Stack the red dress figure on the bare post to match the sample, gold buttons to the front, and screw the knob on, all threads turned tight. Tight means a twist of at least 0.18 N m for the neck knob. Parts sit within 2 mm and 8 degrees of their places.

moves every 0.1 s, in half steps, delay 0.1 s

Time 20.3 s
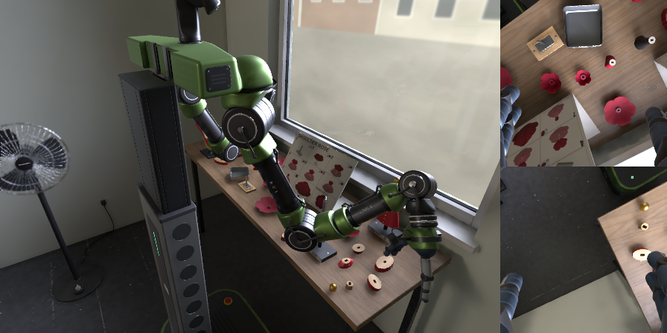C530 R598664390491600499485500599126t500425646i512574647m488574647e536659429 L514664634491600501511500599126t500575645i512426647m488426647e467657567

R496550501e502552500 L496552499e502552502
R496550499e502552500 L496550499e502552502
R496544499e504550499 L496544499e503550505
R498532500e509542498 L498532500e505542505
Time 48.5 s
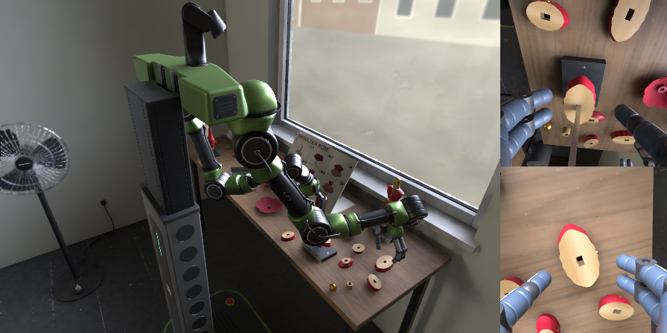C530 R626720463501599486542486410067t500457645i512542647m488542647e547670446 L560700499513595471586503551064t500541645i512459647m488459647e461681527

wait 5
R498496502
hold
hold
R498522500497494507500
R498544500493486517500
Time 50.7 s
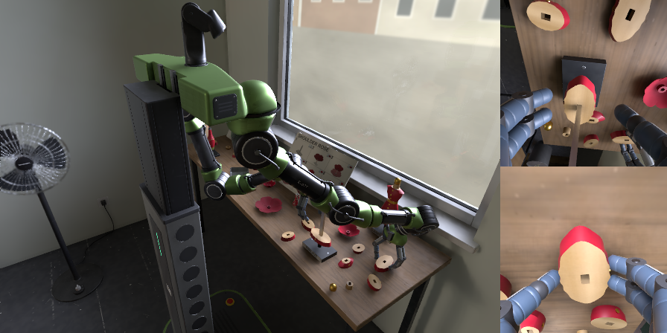C530 R626731463476595478561497421046t500468645i512532647m488532646e568653450 L560700499513595471586503551064t500541645i512459647m488459647e461681527

Rt500514497i500488498m500488498
hold
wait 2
R507486493496520501500 L498474500
R517472483491540502500 L498450500
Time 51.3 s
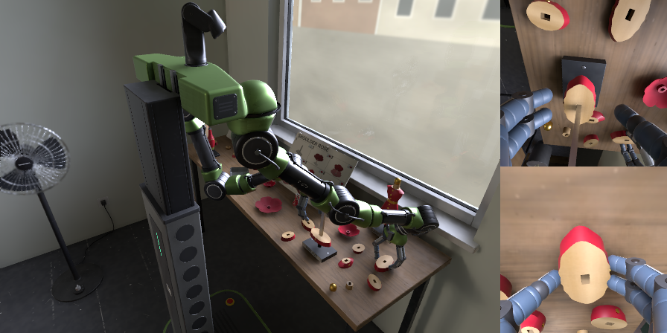C530 R626731464476595478560497420045t500469645i512532647m488531646e568653450 L560700499513595471586503551064t500541645i512459647m488459647e461681527

R531458467489566502500 L498430500
R539450454490582498500 L496430499
R545446443493592493500 L496448499
R546446438494596489500
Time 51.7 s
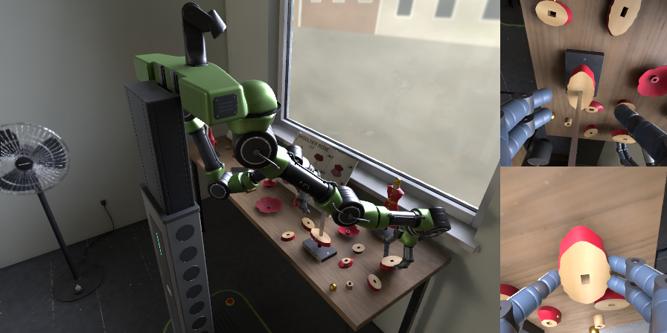C530 R632725458468593484526492404045t500469645i512532647m488531646e571650446 L560690499514595471586503551064t500541645i512459647m488459647e464680526

R545448435494596487500 L498490502
R543448435495596485500
R543448433495596485500
R544448431497598485500
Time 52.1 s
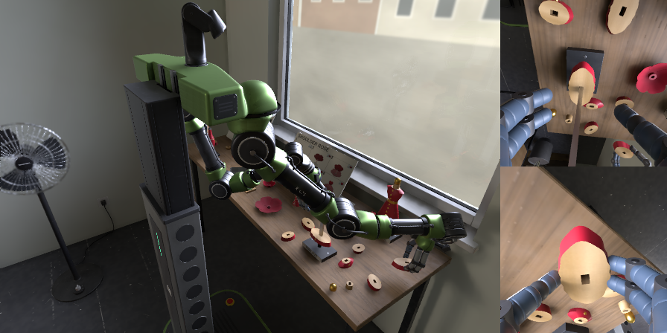C530 R640717447469595498470489405045t500469645i512532647m488531646e566655438 L560688499513595471586503551064t500541645i512459647m488459647e466679525

R544448431497598485500
R544448431497596485500
R544448431499596484500
R541450432499594484500
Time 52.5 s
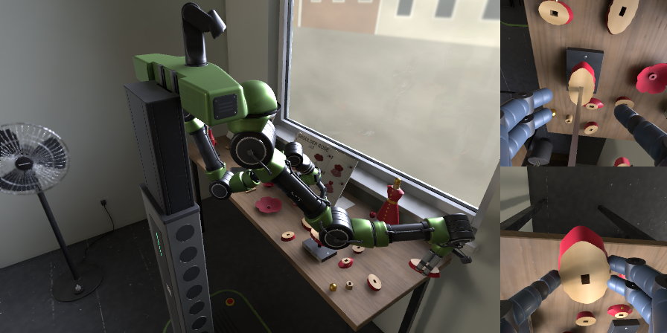C530 R648708435480597511423491437045t500469645i512532647m488531646e561660432 L560688499513595471586503551064t500541645i512459647m488459647e466679525

R535456442501584484500
R529462453501568486500
R518476471500544490500
hold
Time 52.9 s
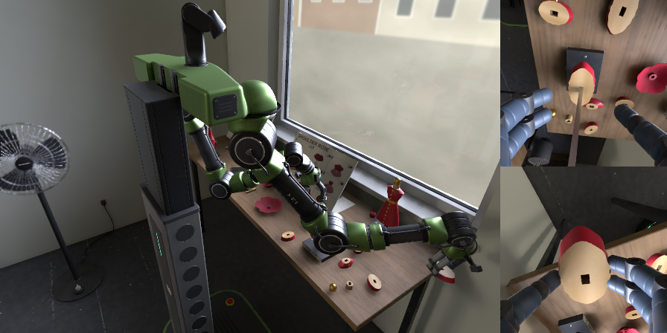C530 R655701426495598517402499480045t500469645i512532647m488531646e557663429 L560688499513595471586503551064t500541645i512459647m488459647e466679525

hold
hold
hold
hold
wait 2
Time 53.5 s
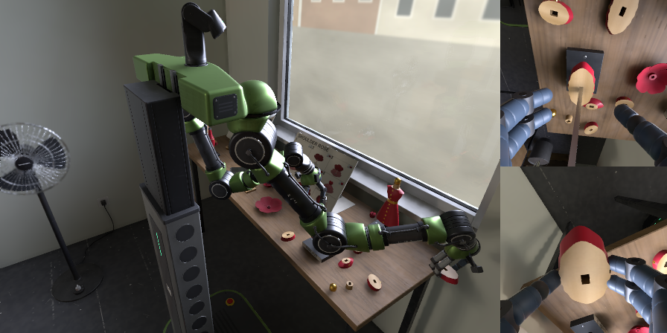C530 R655701425498599517401500485045t500469645i512532647m488531646e556663429 L560688499513595471586503551064t500541645i512459647m488459647e466679525

hold
B499502498
B496510491
R494496501 B492521482
R489492502500500500500 B488532473
B484541465
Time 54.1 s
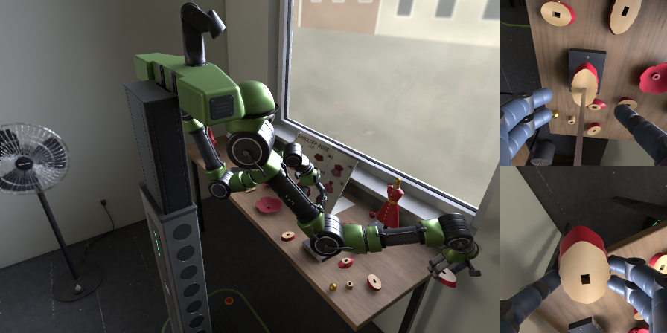C530 R651702421498598517401500488045t500469645i512532647m488531646e551664429 L558688498512595471587504548064t500541645i512459647m488459647e464679527

B482550457
B480556452
B479561448
B478563446
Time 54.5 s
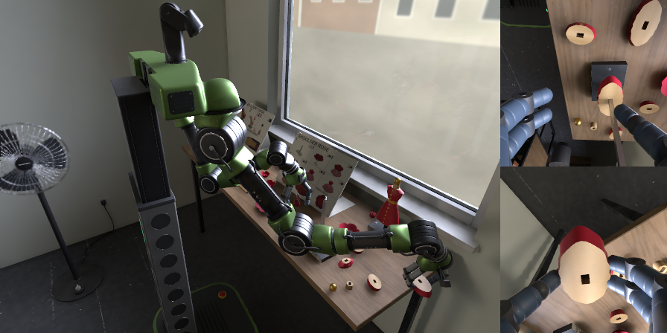C530 R625700412500598517400500500045t500469645i512532647m488531646e528664431 L542688499509595470593503538064t500541645i512459647m488459647e453679539

B478563445
B479561447
B480557450
B481551455
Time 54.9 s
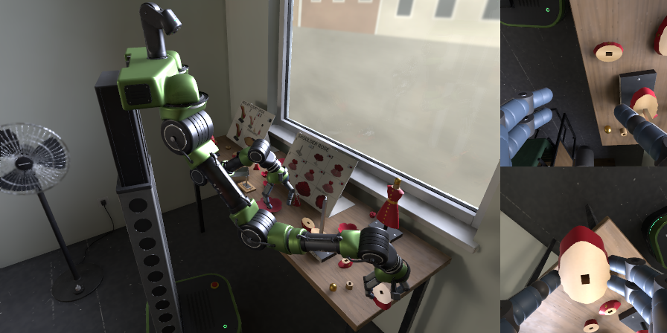C530 R591701403503598517401500516045t500469645i512532647m488531646e498663437 L523688502504595469597503522064t500541645i512459647m488459647e441679555

B484544462
B487535470
B491524479
B495513489
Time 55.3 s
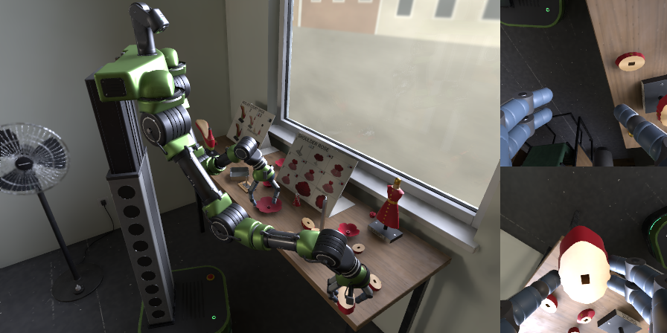C530 R565700400505598517404500527045t500469645i512532647m488531646e477663444 L509687506501595468599503511064t500541645i512459647m488459647e434679568

hold
hold
hold
hold
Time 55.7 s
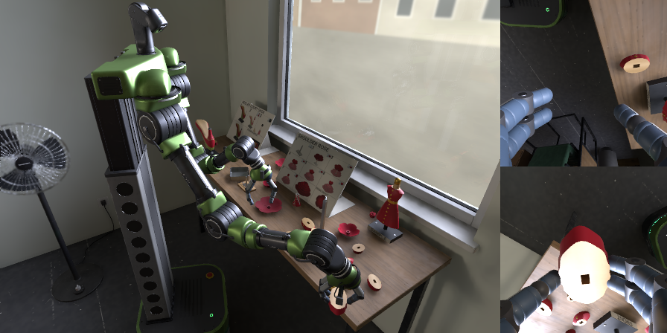C530 R561701399505598517404500529045t500469645i512532647m488531646e474663445 L507688507500595468600503509064t500541645i512459647m488459647e433679571

hold
hold
hold
hold
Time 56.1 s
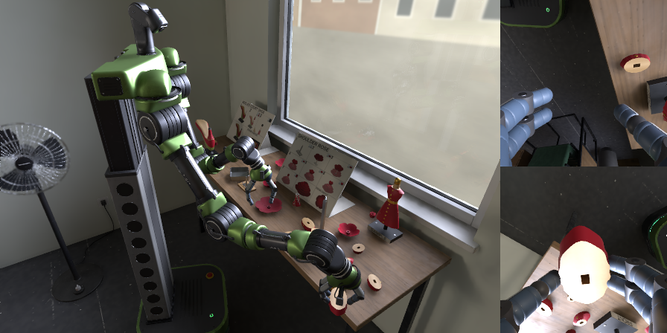C530 R561700399505598517404500529045t500469645i512532647m488531646e473664446 L507688507500595468600503509064t500541645i512459647m488459647e433679571

hold
hold
hold
hold
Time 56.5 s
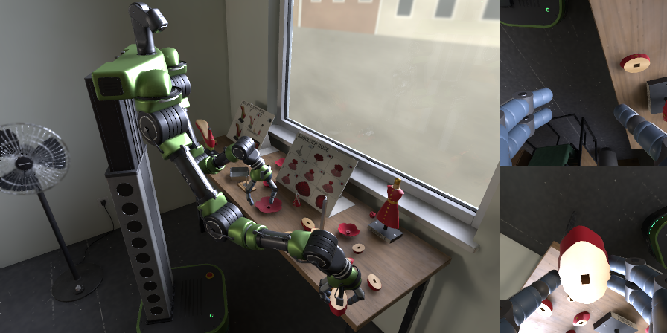C530 R561701399505598517404500529045t500469645i512532647m488531646e474663445 L507688507500595468600503509064t500541645i512459647m488459647e433679571

R498480525502492499500 L523510510500496500500
R499462550504484501500 L553526519500492500500
R500440581506472500500 L589542531500488500500
R501426599509466502500 L610554540500486500500
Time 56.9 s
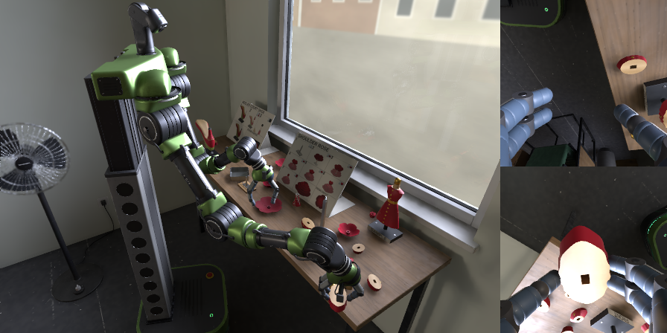C530 R561698402504598518403500525045t500469645i512532647m488531646e474664446 L511689508500595468599503511064t500541645i512459647m488459647e434679571

R503418613509462502500 L623558542499484498500
R502414617511460501500 L626562546499484498500
R500412620511460501500 L627564543499484498500
R500412618513460501500 L625566544499484496500
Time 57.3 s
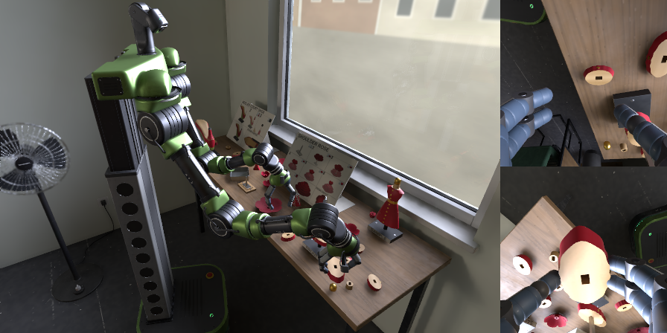C530 R562686420500597522400499505045t500469645i512532647m488531646e476664450 L531699514502595469598504519064t500541645i512460647m488459647e443676570

R500414618513460501500 L623570544499484496500
R502416619515460500500 L616572542499484496500
R501418622515460502500 L596570535499488496500
R503420623515460502500t500513498i500488497 L569564527499492496500
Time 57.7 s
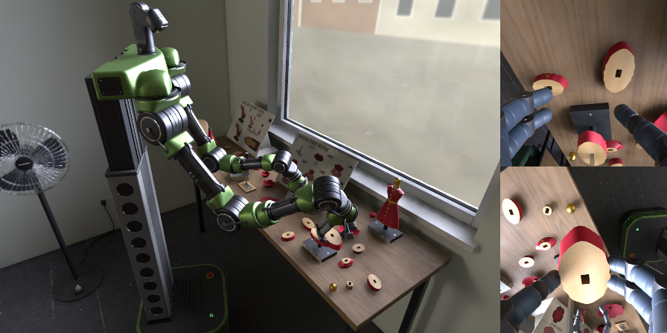C530 R563672440494596528402499482045t500469645i512532647m488531646e482661454 L552711520505595469596504528064t500541645i512460647m488459647e454671569

R502426628515462502500 L539542517499494496500
R503434631513462503500
R507452637509466504500 L503504503
R511472636501472504500
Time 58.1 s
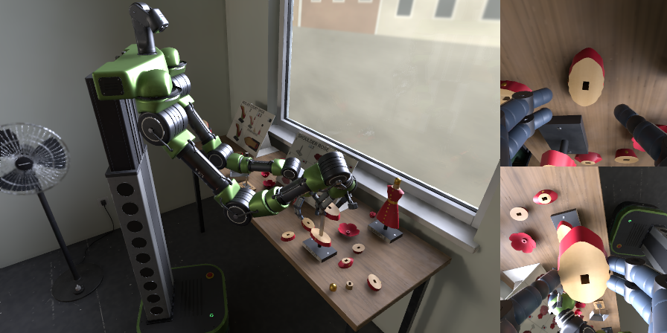C530 R564660461486593533408500460045t500469645i512531646m488531646e489657459 L562720524508595468595503532064t500541645i512460647m488459647e460667569

R513500621490482503500
R511518596483492498500
R507518560485496498500
R501510529
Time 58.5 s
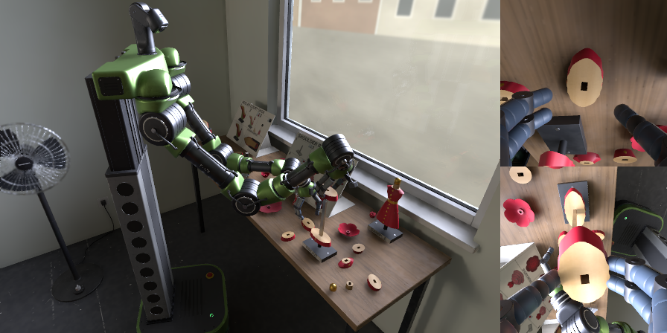C530 R567658481480594528414497448045t500469646i512531646m488531646e494655469 L562720524508594468595502532064t500541645i512460647m488459647e460667569

hold
hold
hold
hold
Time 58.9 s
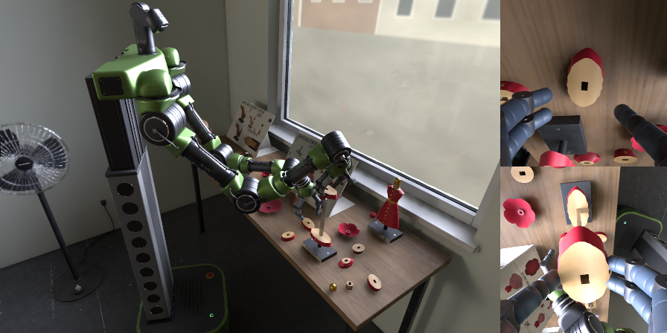C530 R567660484480595524415496448045t500469646i512531646m488531646e493655471 L562720523508595468595502532064t500541645i512460647m488459647e460667569

hold
hold
L497498503
hold
hold
L499498502
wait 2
R498506501500502500500 L498522501
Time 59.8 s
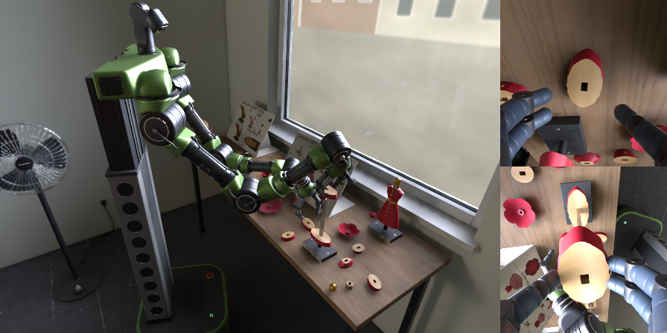C530 R567660484480595524415496448045t500469646i512531646m488531646e493655471 L562720524508594468595502532064t500541645i512460647m488459647e460667569

R498516501 L498544501
R498526501502504499500 L498556501
R496530501 L498550501
R496534501 L498536501
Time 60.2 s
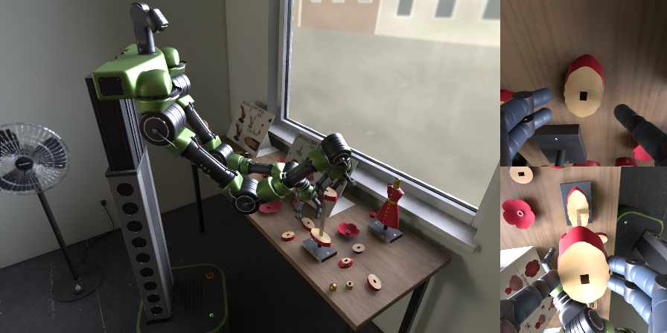C530 R568662484481595525414496449045t500469646i512531646m488531646e492656471 L562726524508595468595503532064t500541645i512460647m488459647e461667569

R496540501 L499522502t500496500i500504500m500504500
R499566502 Lt500488500i500512500m500512500
R499592502 Lt500488500i500512500m500512500
R499612502 Lt500488500i500512500m500512500
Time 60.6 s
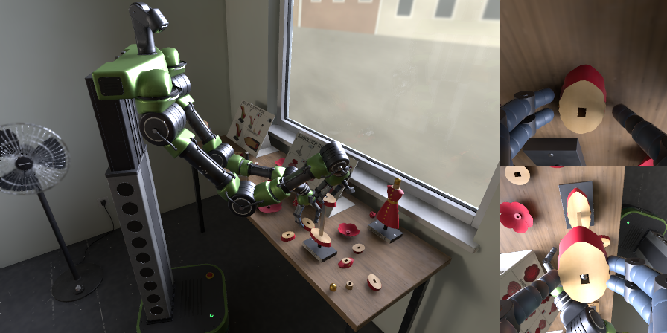C530 R567669484481595526414496450045t500469646i512531646m488531646e489660472 L562731524508594468595502532057t500537645i512463647m488463647e461666569

R496620501 Lt500499500i500501500m500501500
R496622501498500499500 Lt500494499i500505499m500504499
R498622501 Lt500489497i500508498m500508498
R499622502 Lt500486496i500511497m500510497
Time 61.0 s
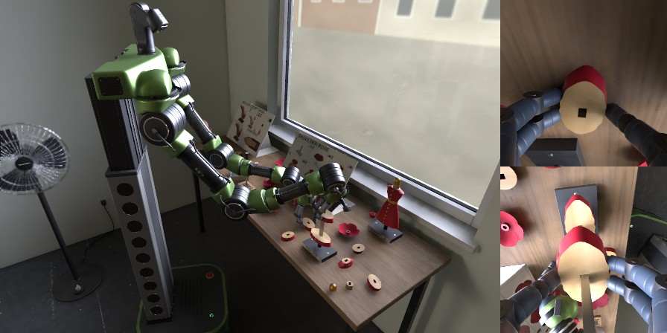C530 R567689484481595525414496449045t500469646i512531646m488531647e482665473 L562731524508594468595502532044t500530645i512469647m488470647e461666569

R498616501 Lt500486496i500512497m500512497
R496584501
R496548501 L498498501
hold
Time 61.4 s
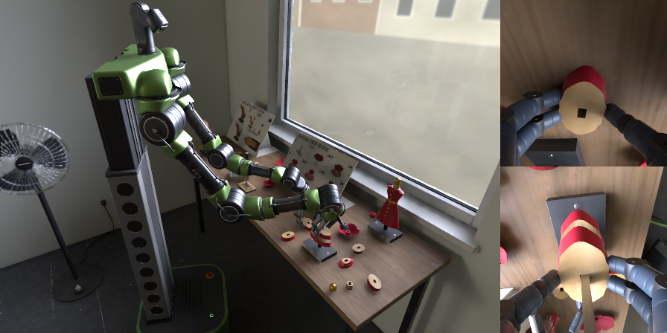C530 R567709484481595525414496449045t500469646i512531646m488531647e478668473 L562731524508595468595502532041t500529645i512470646m488470646e461666569

R499504502
hold
hold
hold
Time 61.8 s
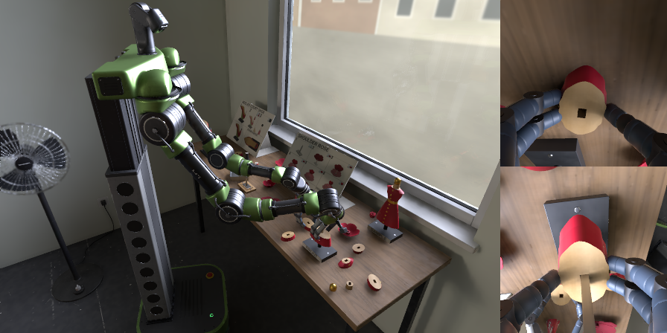C530 R567712484481595525414496449045t500469646i512531646m488531646e478669473 L562731524508595468595502532041t500529645i512470646m488470646e461666569

Rt500507499i500494499m500494499 L501468496501496502500
Rt500499500i500499500m500499500 L504434491499492502500
Rt500498500i500501500m500501500 L512392482499488502500
Rt500497500i500503500m500503500 L514370476497484503500
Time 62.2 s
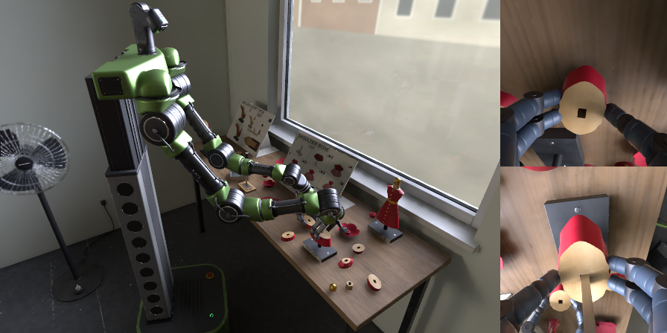C530 R567712484481595525414496450047t500467646i512532646m488532647e478669473 L563725523508595468594503535041t500529645i512470646m488470646e462666568

Rt500497500i500504500m500504500 L517354471497480503500
R499494498t500492500i500508500m500508500 L516350467497478503500
R510480481i500506500 L518348464494478502500
R524460457 L517350462492478500500
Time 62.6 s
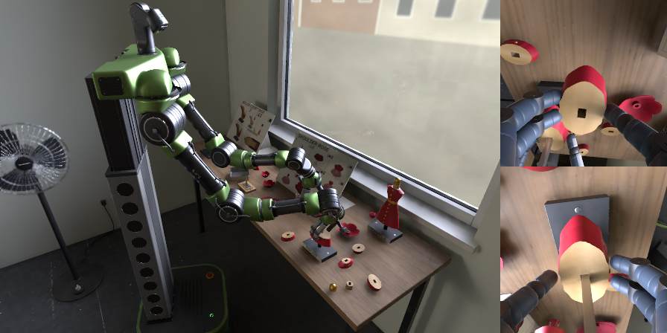C530 R568711484481595525414496449058t500462646i512537647m488537647e478669473 L566701517511594468589505545041t500529645i512470646m488470646e466662564

R541436427i500502500m500502500 L516350459489478499500
R550422406t500505500i500496500m500495500 L515352455489478499500
R539432395498508501500t500505500i500495500m500495500 L514354449489480497500
R519452390498518499500t500505500m500495500 L511362437489484497500
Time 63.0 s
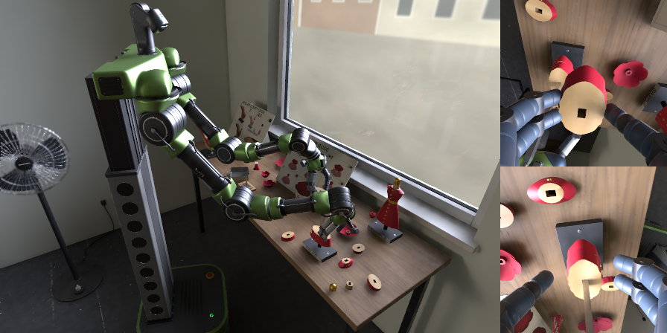C530 R575701471481595525414496450060t500461646i512538647m488538647e485663468 L569676510516592464582508556041t500529645i512470646m488470646e472654558

R497474385495530497500i500498500m500498500 L499386416495496497500
R483486378493538498500t500507498i500495499m500494499 L489416395506506498500
R475496374493542498500t500503500i500498500m500497500 L481460395516516500500
R471502373491544498500t500499500i500499500m500499500 L481494412523518502500
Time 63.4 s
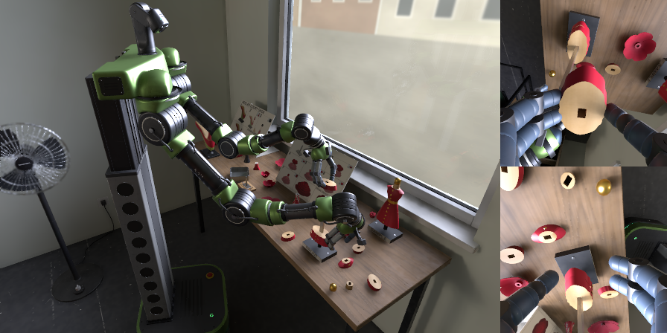C530 R575697451486596525406496465049t500467645i512533646m488533646e486660461 L569658495518591463581507558041t500529645i512470646m488470646e477643549

R469506374491544498500t500497501 L484510448519514501500
R468504376491544496500 L490508478
R465506375491544496500m500501500 L495502497
R465506375491544496500
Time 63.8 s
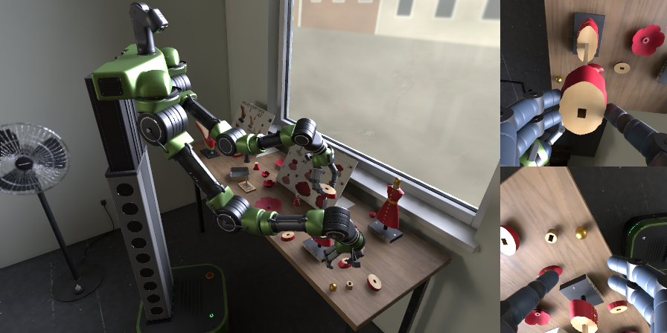C530 R570698430494597524400496491051t500465646i512533646m488533647e481662454 L567659486515595471585502552041t500529645i512470646m488470646e477635541

R465506375491546496500
R466508377491544496500
R467508391491540496500
R473506412493532496500
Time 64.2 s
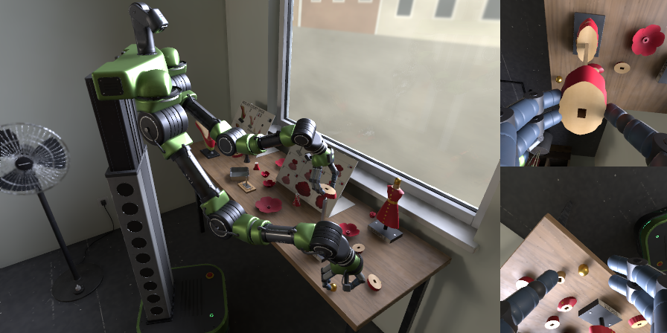C530 R564700408502598520402498517052t500465646i512533646m488534647e476663448 L567659486515595471585502552041t500529645i512470646m488470646e477635541

R482502447495520497500
hold
hold
R498496501
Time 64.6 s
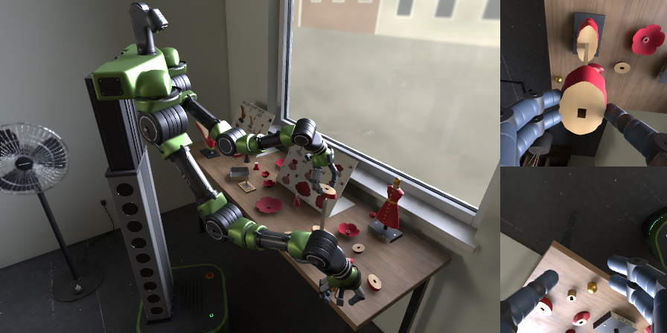C530 R561701399505598517404500529052t500465646i512533646m488534647e473664445 L567659486515595471585502552041t500529645i512470646m488470646e477635541

hold
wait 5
L496506501
L496516501501502502500
L496526501
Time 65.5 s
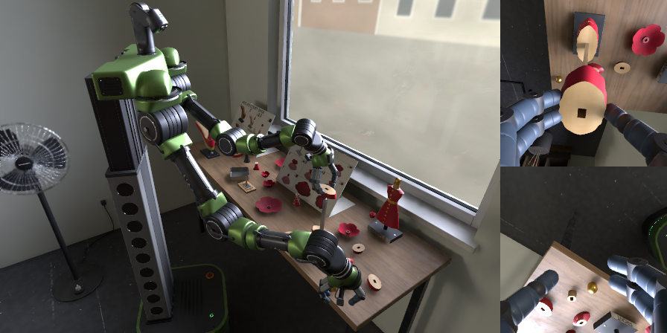C530 R561701399505598517404500529052t500465646i512533646m488534647e474663445 L567660486515595471585502552041t500529645i512470646m488470646e477635541

L498530501
L496534501
L497540503
L497562503
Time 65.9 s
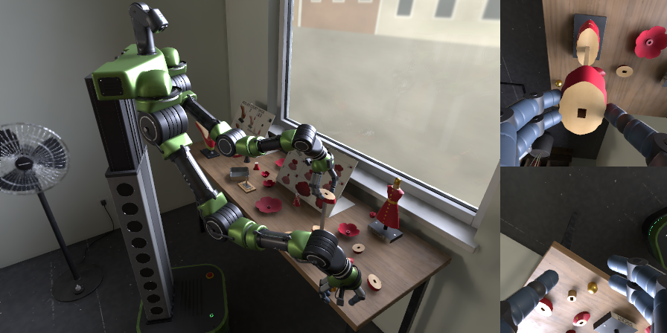C530 R561701399505598517404500529052t500465646i512533646m488534647e474663445 L567665486514595471586503551041t500529645i512470646m488470646e477636542

L497584503
L497602503
L497606503
L497608503
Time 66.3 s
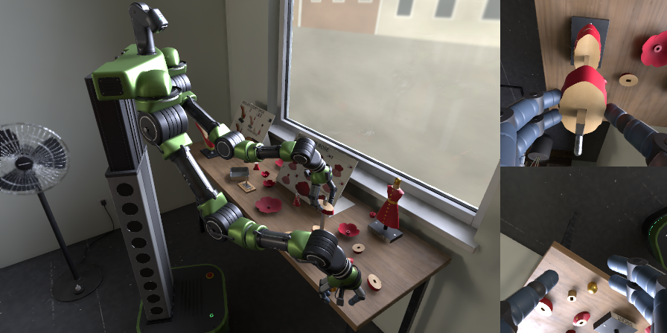C530 R561701399505598517404500529052t500465646i512533646m488534647e474663445 L567680486514595471586503551041t500529645i512470646m488470646e475640543

L497608503
L497608503
L497604503
L497574503
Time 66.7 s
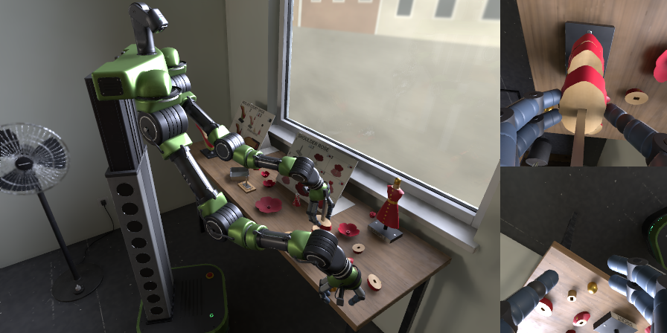C530 R561701399505598517404500529052t500465646i512533646m488534647e474663445 L567699486514595472586503551041t500529645i512470646m488470646e474642544

L497542503
hold
L497502503
hold
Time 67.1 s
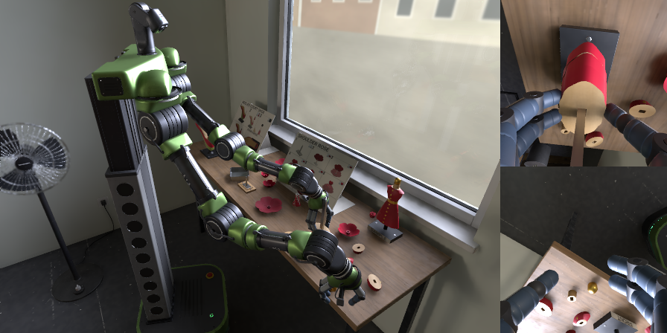C530 R561701399505598517404500529052t500465646i512533646m488534647e474663445 L567707486514595471586503551041t500529645i512470646m488470646e474641543

hold
Lt500493499i500506499m500506499
Lt500501500i500501500m500501500
Lt500502500i500499500m500499500
Lt500503500i500497500m500497500
Lt500503500i500497500m500497500
Lt500502500
L496498501t500502500
Lt500502500
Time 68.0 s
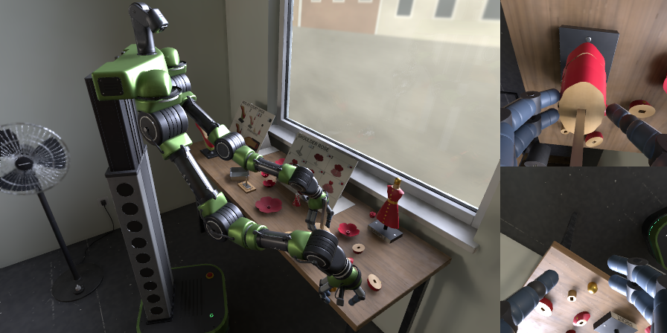C530 R561701399505598517404500529052t500465646i512533646m488534647e474663445 L567707486514595471586503551049t500533645i512467647m488467646e474641543

L489488513t500506500i500495500m500495500
L478470533
L462450560t500505500
L445430583
L435426602496490501500t500501500
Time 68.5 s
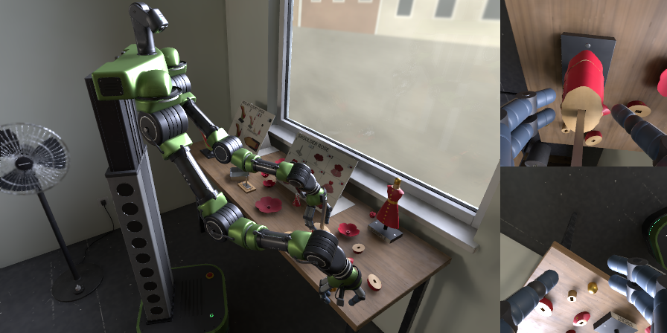C530 R561701399505598517404500529052t500465646i512533646m488534647e474663445 L565703490514595471586503551059t500538645i512463647m488463646e470649547

L436438610490472503500
L436458618483452505500
L437472630474432505500
L434482643468420504500
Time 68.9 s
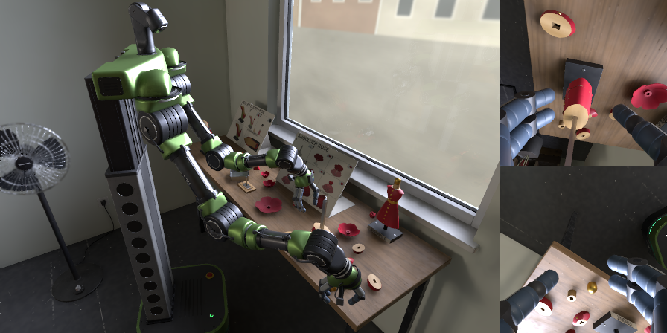C530 R561701399505598517404500529052t500465646i512533646m488534647e474663445 L555692507518593469578506562060t500539645i512462646m488462646e461663558

L432488650466412503500
L431494654463408501500
L433498654461408500500
L433500654460408498500
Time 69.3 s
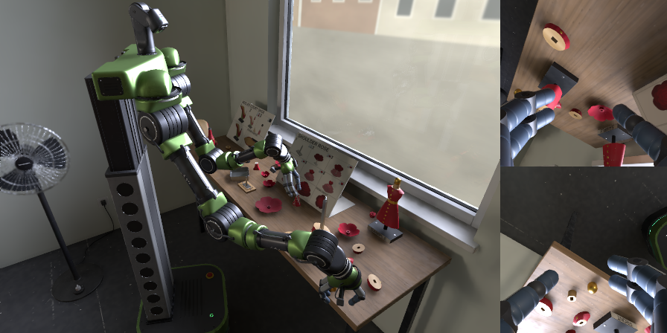C530 R561701399505598517404500529052t500465646i512533646m488534647e474663445 L545690532533587463541522588060t500539645i512462646m488462646e448674571

L434504651458408497500
L434504651457408495500
L434508651457408493500
L434508651457408493500
